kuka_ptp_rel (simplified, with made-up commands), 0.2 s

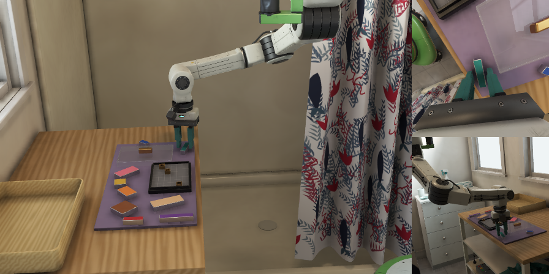R joints 77 65 -101 90 -115 80 -69, 740 -191 35, 0 0 -100, 100 -6 0, 31. Torso joints 533. Base. Camera 380 1523 792, 15 -91 -39, -99 -15 -4

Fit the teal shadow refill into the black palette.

PTP_REL {A1 -0.15, A2 -0.22, A3 -0.18, A4 -0.38, A5 -0.17, A6 -0.30, A7 -0.08}
